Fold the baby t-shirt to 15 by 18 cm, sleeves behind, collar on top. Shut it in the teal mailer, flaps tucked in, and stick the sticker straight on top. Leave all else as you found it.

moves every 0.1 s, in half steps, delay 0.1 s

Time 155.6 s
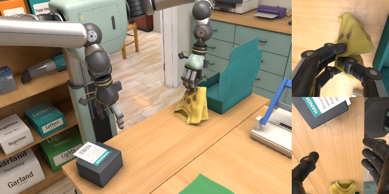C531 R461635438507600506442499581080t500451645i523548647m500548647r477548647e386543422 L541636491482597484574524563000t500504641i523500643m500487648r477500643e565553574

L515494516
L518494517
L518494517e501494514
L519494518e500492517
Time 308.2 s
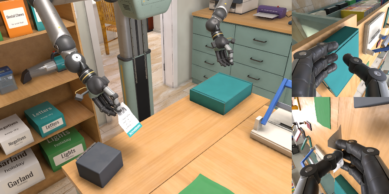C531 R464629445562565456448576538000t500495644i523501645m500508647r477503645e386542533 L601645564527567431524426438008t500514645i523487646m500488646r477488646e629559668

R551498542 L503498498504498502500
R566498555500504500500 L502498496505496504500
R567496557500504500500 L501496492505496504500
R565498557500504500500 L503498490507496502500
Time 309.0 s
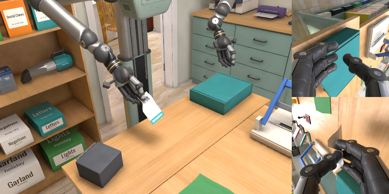C531 R488629464560565453449576540000t500495644i523501645m500508647r477503645e387544531 L602644560527573438531432433008t500514645i523487646m500488646r477488646e630556659

R566500555 L504494482510494507500
R566498555500504500500 L506494481512492506500
R566498555 L504494479512492506500
R566498555500504500500 L506494478512492506500
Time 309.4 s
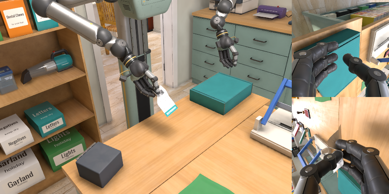C531 R502630475559564451451577541000t500495644i523501645m500508647r477503645e392550527 L603643556526579445537439430008t500514645i523487646m500488646r477488646e629554650

R566500555500504500500 L506494478512492506500
R568500554500504500500e551542465 L506494478513492508500
R568500554500504500500 L505494476513492508500
R568498554500504500500 L505492476513492508500
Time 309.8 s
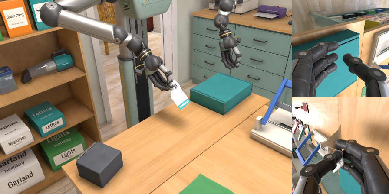C531 R519630488557564449452577543000t500495644i523501645m500508647r477503645e403561518 L604642549524586455546449427008t500514645i523487646m500488646r477488646e626551638

R566500555500504500500 L506492478512492509500
R568500554500504500500 L506492478510492507500
R567500553500504500500 L504494479512494506500
R568500551500504500500 L503494478513494508500
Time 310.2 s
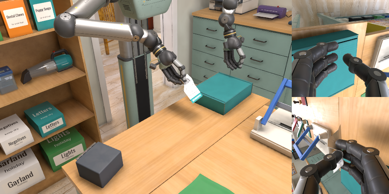C531 R532630498556565448453576545000t500495644i523501645m500508647r477503645e415569513 L606641545522590463552457426008t500514645i523487646m500488646r477488646e624549632

R568502551500504500500 L504494479513492508500
R568502551500504500500 L504494479510492507500e481486457
R568502551500504500500 L503494480509494506500
R568504551500504500500e612568519 L505494484509494506500e479486461
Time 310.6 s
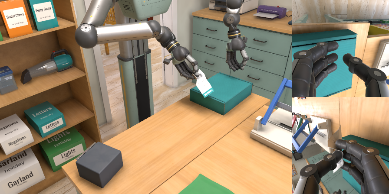C531 R547631509554564446455577546000t500495644i523501645m500508647r477503645e435581510 L606640540518595473558468426008t500514645i523487646m500488646r477488646e620547623

R567510550e606566531 L504496485509494506500
R565510547498502501500e592558536 L504494485508494504500
R559512543500504500500e578542537 L502496486508494504500
R551510539500504500500e566526528 L500496487508496504500
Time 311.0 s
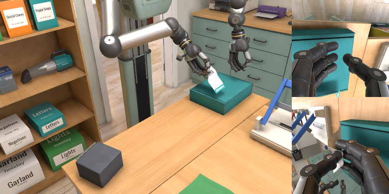C531 R563633520553564444456577547000t500495644i523501645m500508647r477503645e461598518 L608639535515597482564476427008t500514645i523487646m500488646r477488646e615545615

R545508537 L500496490505496504500
R537508532 L501496492505496504500
R532508529 L501496494
R525506524 L499496496503500500500
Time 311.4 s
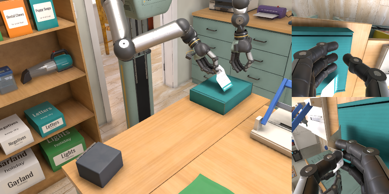C531 R572636526552564444457576548000t500495644i523501645m500508647r477503645e470600522 L608639533512598486566481427008t500514645i523487646m500488646r477488646e613545611

R521506522
R513506518 L497498502500500500500
R510502513
R504500509
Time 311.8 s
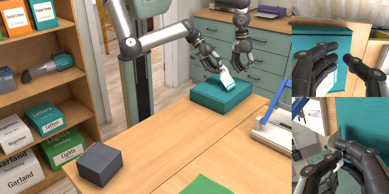C531 R577638530552564444457577547000t500495644i523501645m500508647r477503645e475599523 L608639532512598487566483427008t500514645i523487646m500488646r477488646e612545610

hold
hold
hold
R498498501
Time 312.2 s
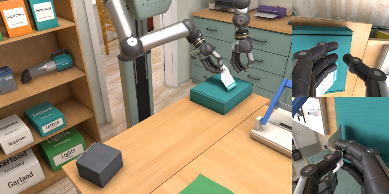C531 R578638531552564444457577548000t500495644i523501645m500508647r477503645e476599523 L608639532512598487566483427008t500514645i523487646m500488646r477488646e612545610

L500498503
hold
L500498503
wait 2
R497502502 L494498499
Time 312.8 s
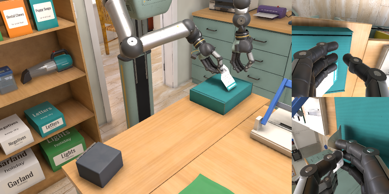C531 R578638531552564444457577547000t500495644i523501645m500508647r477503645e476599523 L608639532512598487566483427008t500514645i523487646m500488646r477488646e612545610

R497506502 L491500494
R496508501 L486500491
R497506500500502500500 L483500488
R497508502 L481500484
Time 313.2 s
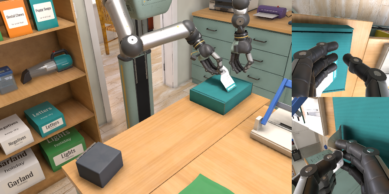C531 R578640531552564444457577547000t500495644i523501645m500508647r477503645e477597522 L606639531512598487566483427008t500514645i523487646m500488646r477488646e611545609

R498510507 L478502484
R496510508499500498500 L477504482
R495510506496500498500 L476506481
R494512505 L473508478
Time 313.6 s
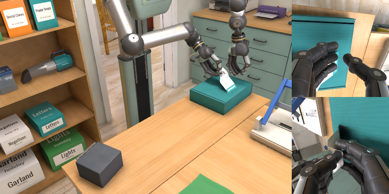C531 R577643532552563442458577547000t500495644i523501645m500508647r477503645e478594520 L601640526512598487566483427008t500514645i523487646m500488646r477488646e606546603

R495512504499500498500 L471510474
R495514506498498497500 L470516473
R495514506 L467522472
R495514506499500498500 L472524479
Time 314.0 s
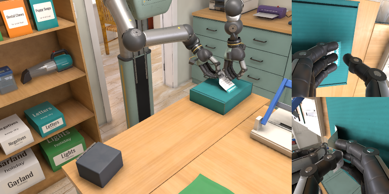C531 R576646533553561442458579545000t500495644i523501645m500508647r477503645e480589517 L596644520512599488566483427008t500514645i523487646m500488646r477488646e601548598

R495514506499500498500 L481522484
R496510505496500498500 L490518493
R496510505 L494514499
R496510505 L497512502498500501500
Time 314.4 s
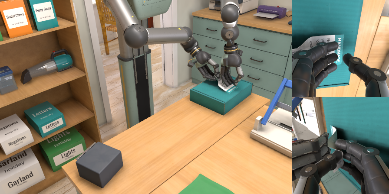C531 R576649534554560441460580544000t500495644i523501645m500508647r477503645e483584516 L592649517512598488566483427008t500514645i523487646m500488646r477488646e595552594

R496508505499500498500 L500510503
R498504504 L500508503
R500502503 L498506501
hold
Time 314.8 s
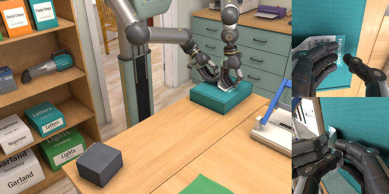C531 R575651534554559440460581544000t500495644i523501645m500508647r477503645e485582515 L592651517511599487566483427008t500514645i523487646m500488646r477488646e595554594

hold
R497498502
hold
hold
hold
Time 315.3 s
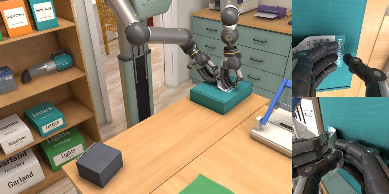C531 R575651534554559440460581544000t500495644i523501645m500508647r477503645e484582515 L592651516511598487566483427008t500514645i523487646m500488646r477488646e595554594

hold
R498500501
hold
hold
hold
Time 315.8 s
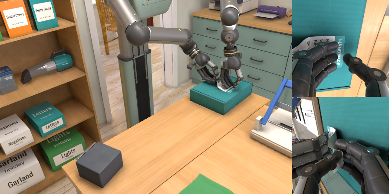C531 R575651534554559440460581544000t500495644i523501645m500508647r477503645e485582515 L592651516511598487566483427008t500514645i523487646m500488646r477488646e595554594

L502502503
L507506502
L508510501
L509512498
L506512498
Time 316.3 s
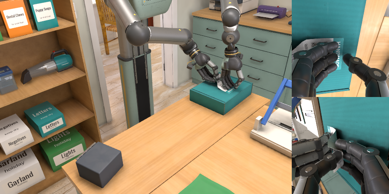C531 R575651534554559440460581544000t500495644i523501645m500508647r477503645e485582515 L593653516511598487567483427008t500514645i523487646m500488646r477488646e594555594

L503510500
Lm500499501r500499501
L500506503i500499501r500498501
hold
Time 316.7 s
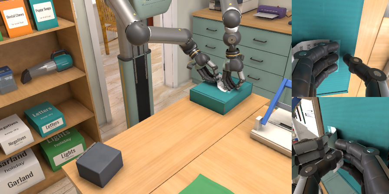C531 R575651534554559440460581544000t500495645i523501645m500508647r477503645e485582515 L594654516512598487567483427007t500514645i523489645m500489646r477489646e594556593

Li500498502m500497502r500497502
Lr500496502
L498504501m500496502
Li500498502
Lr500496501
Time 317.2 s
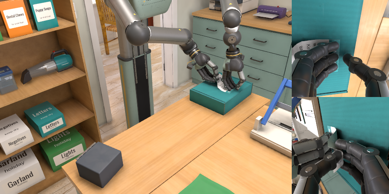C531 R575651534554559440460581544000t500495645i523501645m500508647r477503645e485582515 L594653515512598487567483427007t500514645i523488646m500489646r477489646e593555593

L498506504500500500500i500498501
hold
Lm500496501
Rt500502499m500495498 Li500497501
Rt500501500m500499500
Rt500499500i500501500m500501500r500501500 L498504504
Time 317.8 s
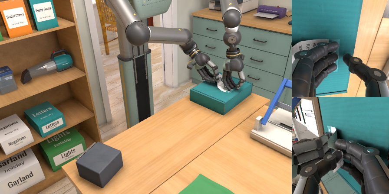C531 R575651534554559440460581544000t500494645i523501645m500508647r477503645e485582515 L595653515512598487567483428008t500514645i523488647m500488647r477488646e593555593

Rt500499500
Rt500498500i500502500m500501500r500502500
Rt500498500i500502500m500501500r500502500
Rt500496500i500505500m500505500r500504500
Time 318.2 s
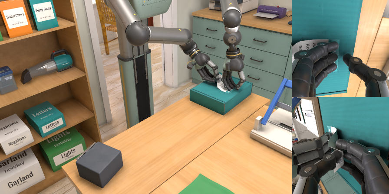C531 R575651534554559440460581544000t500493645i523503645m500510647r477504645e485582515 L595653515512598487567483428008t500514645i523487647m500487647r477487647e593555593

Ri500504500m500505499r500504500
Rm500505499
R500496503
Rt500496500i500504501m500503500r500503501
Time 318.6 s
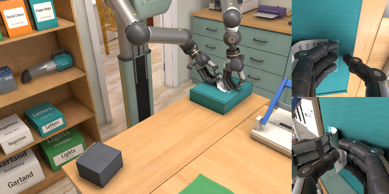C531 R575651534554559440460581544008t500490645i523507645m500515647r477508645e485582515 L595653515512598487567483428009t500514645i523487647m500487647r477487647e593555593

R498496504t500495500i500506501m500504499r500505501
R498494504i500506501m500503499r500505501
Rt500495500i500506501m500504499r500506501
R496496505 Lr500498501
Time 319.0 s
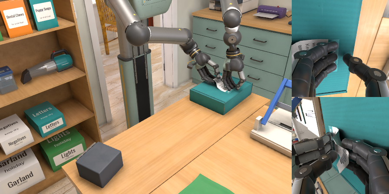C531 R575650534554559440460581544016t500486645i523512646m500519647r477513646e484582515 L595653515512598487567483428009t500514645i523487647m500487647r477487647e593555593

R496496505m500501499
R495496506 Lr500499501
R493498510i500501500m500499499r500501500
R490498513r500499500 Li500499501m500498501
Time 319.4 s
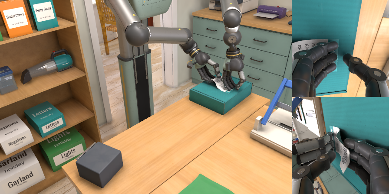C531 R575650534554559440461581544020t500483645i523515647m500521647r477516647e484583515 L594653515512599487567483427010t500514645i523487647m500486647r477486647e593555593

R488498514m500498499r500499500
R486500515
R488500514m500497501 Lm500500501r500500501
R489500516m500497501 L500504503
